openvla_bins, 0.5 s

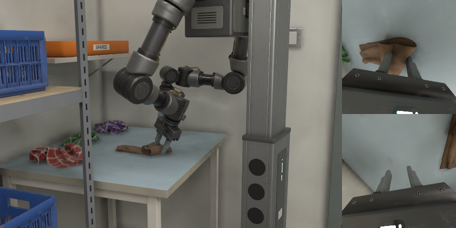R -41 21 1847, -15 96 25, -38 17 -91, 42. L -45 138 1628, -35 83 44, 60 56 -57, 39. Base. Camera 1236, -1 -98 -18

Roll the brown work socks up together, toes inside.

128 128 128 128 128 128 98 128 128 128 129 128 128 112 128 128 128
